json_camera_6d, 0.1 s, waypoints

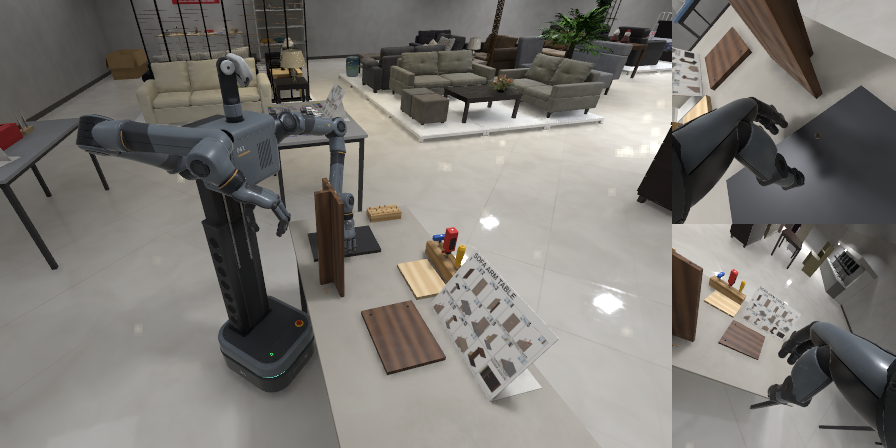R -174 6 879, 3 84 55, 100 -6 3, 45, tips 17 16 124, 26 78 124, 6 78 124, -15 78 121. L 41 99 1681, -4 67 74, -20 -73 65, 73, tips 17 -2 124, 28 -91 125, 6 -91 125, -17 -91 121. Base. Camera 1799, -1 -83 -56
{"right": {"position": [-0.174, 0.006, 0.879], "rotation": [-0.052, -0.543, 0.838, 0.998, -0.056, 0.026], "gripper": 0.045, "thumb": [0.017, 0.016, 0.124], "index": [0.026, 0.078, 0.124], "middle": [0.006, 0.078, 0.124], "ring": [-0.015, 0.078, 0.121]}, "left": {"position": [0.041, 0.099, 1.681], "rotation": [-0.978, 0.125, -0.167, -0.205, -0.732, 0.650], "gripper": 0.073, "thumb": [0.017, -0.002, 0.124], "index": [0.028, -0.091, 0.125], "middle": [0.006, -0.091, 0.125], "ring": [-0.017, -0.091, 0.121]}, "base": [0.000, 0.000, 0.000]}

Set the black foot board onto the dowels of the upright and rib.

{"right": {"position": [-0.174, 0.006, 0.880], "rotation": [-0.052, -0.544, 0.838, 0.998, -0.056, 0.026], "gripper": 0.045, "thumb": [0.017, 0.015, 0.124], "index": [0.027, 0.077, 0.124], "middle": [0.006, 0.078, 0.124], "ring": [-0.015, 0.078, 0.121]}, "left": {"position": [0.041, 0.103, 1.683], "rotation": [-0.976, 0.129, -0.175, -0.213, -0.731, 0.648], "gripper": 0.071, "thumb": [0.017, -0.002, 0.123], "index": [0.028, -0.090, 0.125], "middle": [0.006, -0.091, 0.125], "ring": [-0.017, -0.091, 0.121]}, "base": [0.000, 0.000, 0.000]}
